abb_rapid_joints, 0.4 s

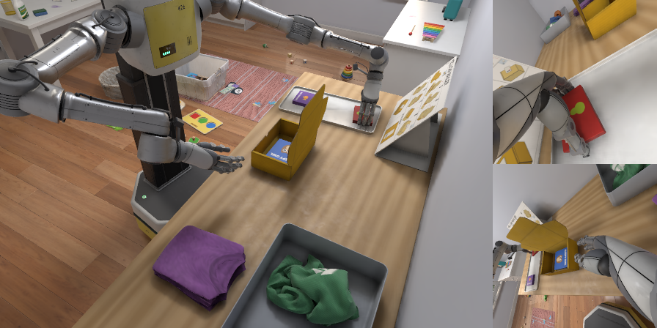R joints 62 82 -79 120 142 -22 37, 516 -184 947, -35 90 -26, 84 18 -51, 39, tips 26 88 116, 34 139 119, 6 148 126, -22 140 120. L joints 48 49 -28 42 96 -77 -79, 697 499 779, 0 -1 -100, -42 91 -1, 104, tips 8 16 130, 25 -117 132, 6 -115 135, -12 -114 130. Torso joints 702. Base. Camera 1130 -756 1633, -48 55 -68, 75 66 0
T_ROB_R: MoveAbsJ [61.8,82.3,-79.5,119.8,142.2,-22.1,37.3], vmax, fine, tool0;
T_ROB_R: g_MoveTo 39.2;
T_ROB_R: Set_thumb [26.3,88.0,115.9];
T_ROB_R: Set_index [34.4,138.7,119.4];
T_ROB_R: Set_middle [5.8,148.1,126.1];
T_ROB_R: Set_ring [-22.2,139.6,120.1];
T_ROB_L: MoveAbsJ [47.9,49.1,-28.1,41.7,95.7,-77.5,-79.2], vmax, fine, tool0;
T_ROB_L: g_MoveTo 103.7;
T_ROB_L: Set_thumb [8.1,15.8,130.0];
T_ROB_L: Set_index [24.9,-117.4,131.6];
T_ROB_L: Set_middle [6.5,-114.5,134.6];
T_ROB_L: Set_ring [-11.7,-113.9,130.4];
Set_torso [702.1];
Set_base [0.0,0.0,0.0];

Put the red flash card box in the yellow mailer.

T_ROB_R: MoveAbsJ [61.8,82.2,-79.5,119.8,142.2,-22.2,37.4], vmax, fine, tool0;
T_ROB_R: g_MoveTo 38.9;
T_ROB_R: Set_thumb [26.4,88.3,115.6];
T_ROB_R: Set_index [34.2,137.9,119.7];
T_ROB_R: Set_middle [5.8,147.5,126.2];
T_ROB_L: MoveAbsJ [47.8,49.2,-28.2,42.2,95.5,-77.5,-78.7], vmax, fine, tool0;
T_ROB_L: g_MoveTo 96.4;
T_ROB_L: Set_thumb [8.4,-9.9,136.4];
T_ROB_L: Set_index [23.9,-106.4,134.8];
T_ROB_L: Set_middle [6.6,-105.3,135.3];
T_ROB_L: Set_ring [-11.7,-112.2,131.3];
Set_base [-0.1,0.1,0.0];
